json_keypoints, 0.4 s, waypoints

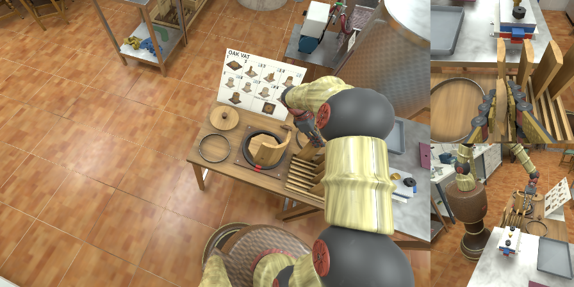R 609 44 975, 6 -70 -72, -97 -20 11, 14. Base. Camera 31 227 1761, 37 23 -90, 53 -85 0
{"arm": {"points": [601.3, 127.1, 1060.9, 625.5, 47.0, 973.1, 592.2, 40.3, 976.7]}, "base": [0.0, 0.0, 0.000]}

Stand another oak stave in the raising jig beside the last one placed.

{"arm": {"points": [600.4, 134.4, 1104.1, 622.8, 53.7, 1017.6, 603.5, 48.8, 1019.5]}, "base": [0.1, 0.0, 0.000]}
